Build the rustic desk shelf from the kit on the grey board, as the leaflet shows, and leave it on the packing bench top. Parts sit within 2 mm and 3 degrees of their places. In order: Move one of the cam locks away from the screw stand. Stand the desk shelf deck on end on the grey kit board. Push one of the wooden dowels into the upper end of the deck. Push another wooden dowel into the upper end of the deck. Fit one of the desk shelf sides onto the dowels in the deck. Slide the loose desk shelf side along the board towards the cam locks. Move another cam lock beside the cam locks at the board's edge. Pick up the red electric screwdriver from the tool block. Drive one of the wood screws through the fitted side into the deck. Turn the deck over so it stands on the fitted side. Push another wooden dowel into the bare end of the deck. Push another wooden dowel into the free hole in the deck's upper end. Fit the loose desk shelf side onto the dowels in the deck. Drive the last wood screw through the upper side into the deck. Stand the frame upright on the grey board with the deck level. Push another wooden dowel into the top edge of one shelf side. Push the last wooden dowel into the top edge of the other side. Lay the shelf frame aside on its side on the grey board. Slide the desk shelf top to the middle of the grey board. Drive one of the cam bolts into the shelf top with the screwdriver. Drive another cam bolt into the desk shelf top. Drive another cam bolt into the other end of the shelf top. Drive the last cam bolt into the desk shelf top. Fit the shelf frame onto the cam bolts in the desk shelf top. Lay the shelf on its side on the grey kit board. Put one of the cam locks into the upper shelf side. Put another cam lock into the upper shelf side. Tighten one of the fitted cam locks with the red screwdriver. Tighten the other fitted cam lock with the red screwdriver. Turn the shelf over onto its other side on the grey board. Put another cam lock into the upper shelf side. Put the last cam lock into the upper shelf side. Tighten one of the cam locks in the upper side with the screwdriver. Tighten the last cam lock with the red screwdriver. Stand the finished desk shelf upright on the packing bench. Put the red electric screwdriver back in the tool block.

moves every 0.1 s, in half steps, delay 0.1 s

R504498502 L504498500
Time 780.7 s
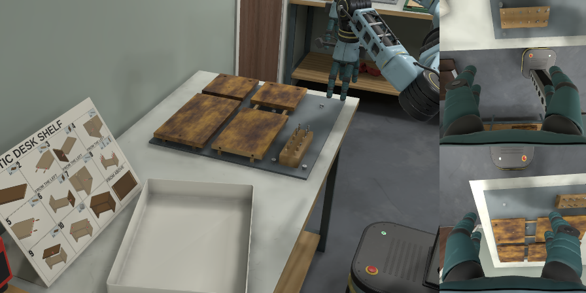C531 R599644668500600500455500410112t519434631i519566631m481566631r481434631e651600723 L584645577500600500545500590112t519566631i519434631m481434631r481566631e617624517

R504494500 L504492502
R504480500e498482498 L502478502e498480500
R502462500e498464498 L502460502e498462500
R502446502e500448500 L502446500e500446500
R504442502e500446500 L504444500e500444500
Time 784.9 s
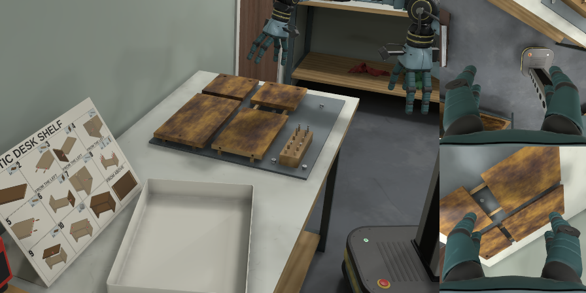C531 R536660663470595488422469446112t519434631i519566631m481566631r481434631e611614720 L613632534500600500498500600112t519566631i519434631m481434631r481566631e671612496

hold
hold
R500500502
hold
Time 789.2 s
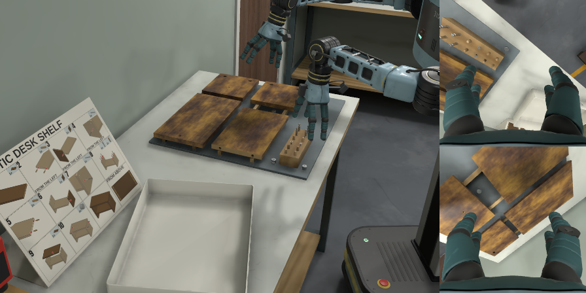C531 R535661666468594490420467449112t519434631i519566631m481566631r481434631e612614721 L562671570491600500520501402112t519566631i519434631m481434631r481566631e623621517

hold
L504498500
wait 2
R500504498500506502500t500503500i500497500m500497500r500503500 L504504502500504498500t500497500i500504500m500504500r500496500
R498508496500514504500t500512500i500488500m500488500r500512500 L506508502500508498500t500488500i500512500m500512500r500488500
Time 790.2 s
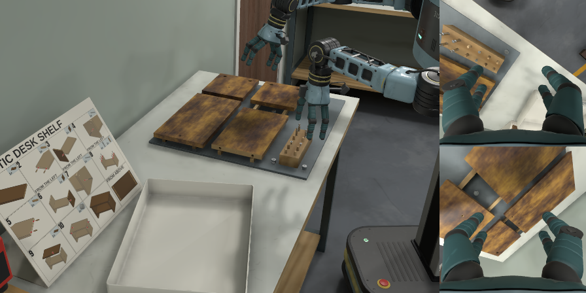C531 R533664665465593493415465461088t519448631i519553631m481553631r481447632e610616719 L563673570493600500511501401088t519552631i519447631m481447631r481552631e623622518

R490522490496532506500t500511500i500489500m500489500r500511500 L510516504498522496500t500489500i500511500m500511500r500489500
R492522490496532506500t500511500i500490500m500490500r500510500 L510516504500522496500t500489500i500511500m500511500r500489500
R492522490498530506500t500511500i500489500m500489500r500510500 L510516506500520496500t500489500i500511500m500511500r500489500
R490522488498530506500t500512500i500489500m500489500r500511500 L510518506500520494500t500488500i500511500m500511500r500489500
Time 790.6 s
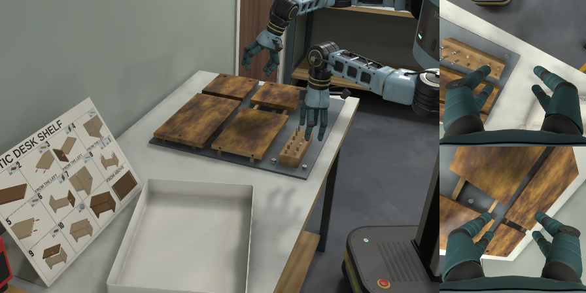C531 R531668663461592498410462478061t519463632i519540632m481540632r481460632e609618716 L565676571496600500499500400061t519537631i519460631m481460631r481539632e623623518

R490520488496530506500t500512499i500489499m500489499r500511499 L510518506498520494500t500488500i500512500m500512500r500488500
R490520488496532506500t500513499i500488499m500488499r500512499 L510518504498522494500t500487500i500512500m500512500r500488500
R490520490496532506500t500506500i500487500m500487500r500513500 L510518504498522496500t500494500i500512500m500512500r500488500
R490522490496532506500t500505500i500489500m500489500r500511500 L510516506500522496500t500495499i500506499m500506499r500494499
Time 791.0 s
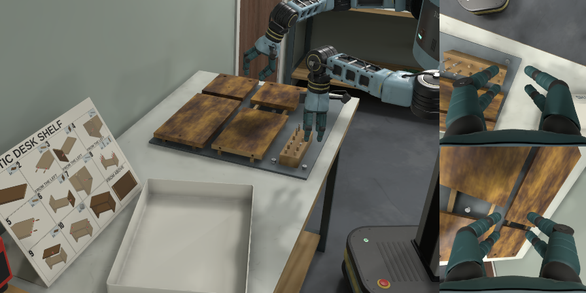C531 R529671661459591504409459495032t519478631i519527631m481527631r481473631e607620712 L566679572499600500486500401032t519522632i519474632m481474632r481526632e622624519

R490522490496532506500t500503500i500495500m500495500r500505500 L510516506500520496500
R490520488498530506500t500503499i500496499m500496499r500504499 L510516506500520496500t500493498i500508497m500508497r500492497
R490520490498530506500t500510497i500485495m500485495r500515495 L510520504498520496500t500500501i500501500m500501500r500499500
R490522488496530504500t500503499i500494498m500494498r500506498 L510522504498522496500t500495499i500509498m500509498r500491498
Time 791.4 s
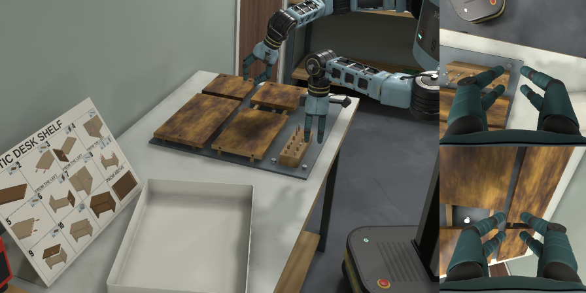C531 R526675660457590510411456513020t519482630i519518631m481518631r481481631e605622707 L567682573502600499474500403019t519517630i519481630m481481630r481519630e622625520

R488528490496532506500t500508498i500487496m500487496r500513496 L510532504498520496500t500502501i500499501m500499501r500501501
R486534492496532506500t500495502i500507503m500507503r500494503 L508540506500520496500
R480550498498526506500i500508503m500508503 L506550506500514496500
R474566504498518504500e492522452 L502554506500510498500
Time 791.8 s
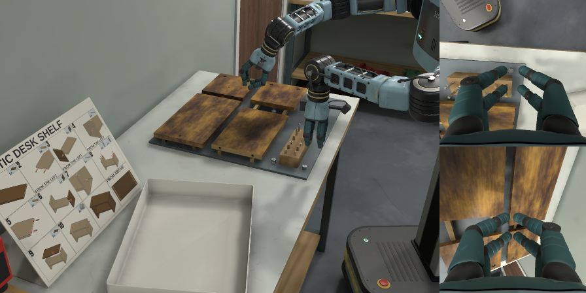C531 R524680658457589516416454530009t519486630i519512629m481512629r481488629e604625700 L569688573504600498463500407020t519518631i519482631m481482631r481518631e621628521

R472574508498510502500 L500556504e494514512
R472570512r500498500 L498552502
R478558510 L500544502
R484546510 L502534502
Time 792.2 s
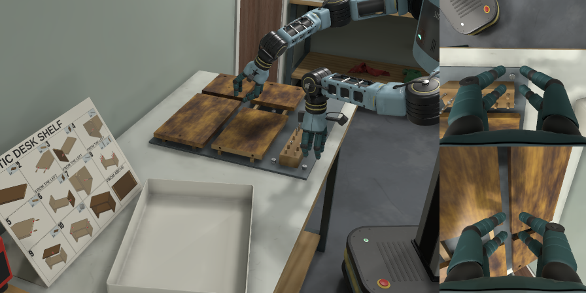C531 R519693659458589519419454536019t519482631i519518631m481518631r481482631e603629693 L568698574505600498460500408021t519519631i519481631m481481631r481519631e621630523

R492526506
R498512504 L502508500
hold
hold
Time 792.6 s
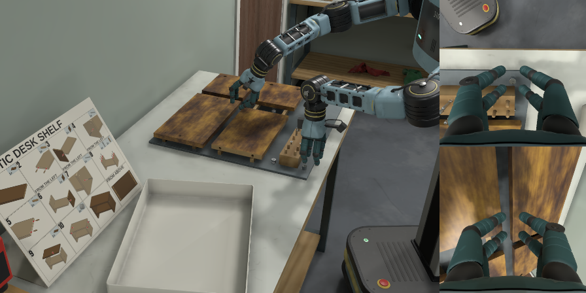C531 R517697660457588518419453536019t519482631i519518631m481518631r481482631e603630691 L568701574505600498460500408021t519519631i519481631m481481631r481519631e621631523

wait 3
R504496502
hold
hold
R504498502
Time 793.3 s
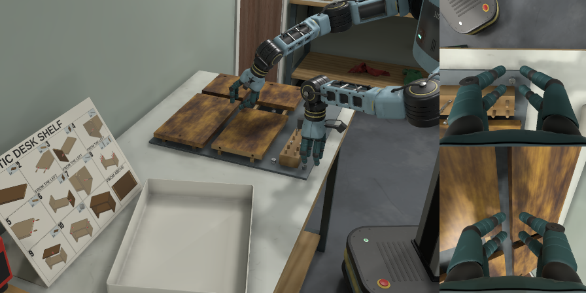C531 R517697660457588518419453535019t519482631i519518631m481518631r481482631e603630691 L568701574505600498460500408021t519519631i519481631m481481631r481519631e621631523

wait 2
L500512502
L498526504
L498534504
L500532504
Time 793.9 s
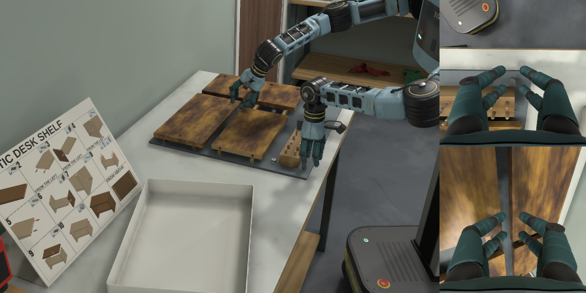C531 R517697660457588518419453535019t519482631i519518631m481518631r481482631e604630691 L568704574505600498460500408021t519519631i519481631m481481631r481519631e620633525

L502526502
L502520500
L502514500
L502508500
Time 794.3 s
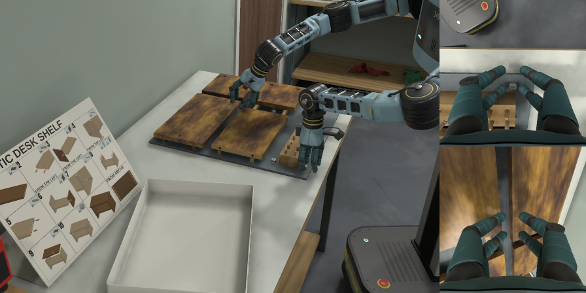C531 R517697660457588518419453535019t519482631i519518631m481518631r481482631e603630691 L568709574505600498460500408021t519519631i519481631m481481631r481519631e620634525

hold
hold
hold
Lt500494500i500504500m500504500r500496500
hold
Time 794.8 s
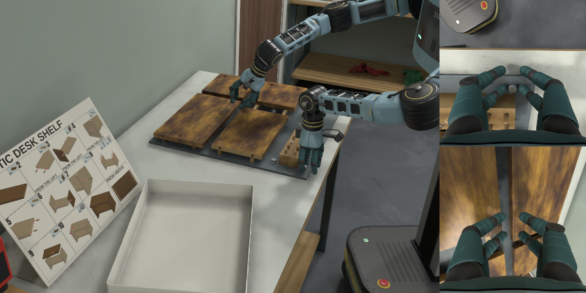C531 R517697660457588518419453535019t519482631i519518631m481518631r481482631e604630691 L568709574505600498460500408019t519517631i519482631m481482631r481518631e620634526

Lt500494499i500504500m500504500r500496500
Lt500494499i500504500m500504500r500496500
Lt500495500i500504500m500504500r500496500
Lt500496500i500504500m500504500r500496500
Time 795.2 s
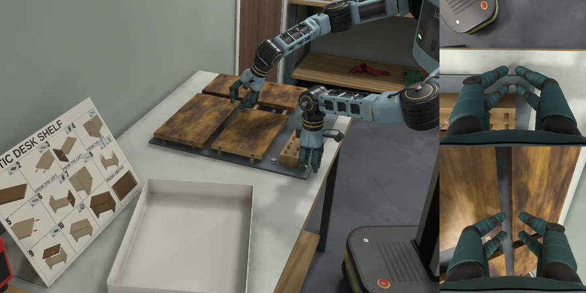C531 R517697660457588518419453535019t519482631i519518631m481518631r481482631e604630691 L568709574505600498460500408006t519509631i519487631m481486631r481514631e620634526

Lt500496500i500504500m500499500r500501500
Lt500496500i500504500m500499500r500501500
Li500504500
Li500504500
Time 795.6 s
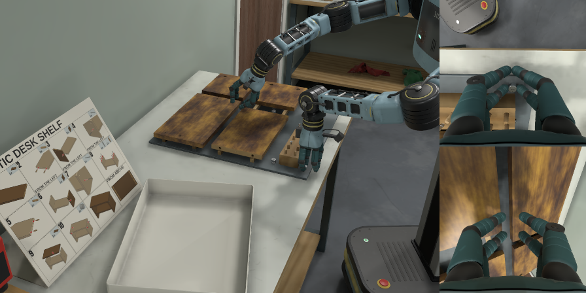C531 R517697660457588518419453535019t519482631i519518631m481518631r481482631e604630691 L568709574505600498460500408000t519505631i519491631m481485631r481515631e620634526

Li500505500
Lt500497499i500503499m500505499r500495499
Lt500496498i500505497m500507498r500493498
Lm500506498r500494498
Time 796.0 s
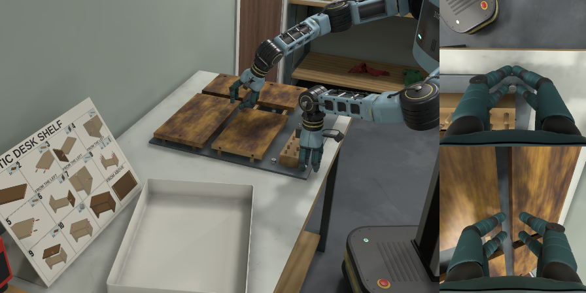C531 R517697660457588518419453535019t519482631i519518631m481518631r481482631e604630691 L568709574505600498460500408000t519505631i519492631m481487631r481513631e620634526

hold
Li500505498
L502496500
L504476500
L502450500
L502420502i500504498
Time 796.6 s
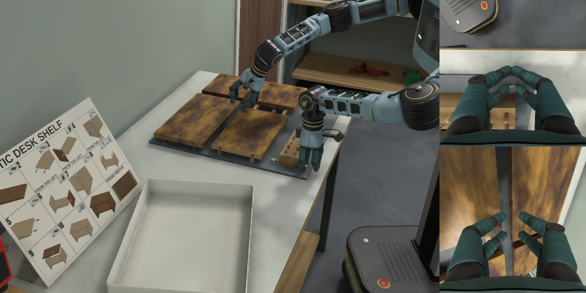C531 R517697660457588518419453535019t519482631i519518631m481518631r481482631e604630691 L568708574505600498460500408000t519504631i519492631m481487631r481513631e620633525

L502402506
L508404528498504500500
L514422552498508500500t500498499
L521452582500510498500
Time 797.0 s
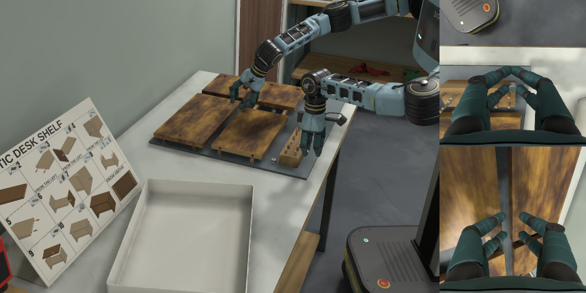C531 R517697660457588518419453535019t519482631i519518631m481518631r481482631e604630691 L568693576504600498459500409000t519504631i519492631m481487631r481513631e619628524

L525476602500512498500e462498552
L529492614500514500500e459500564
L529498616500514500500
L531500616500514500500
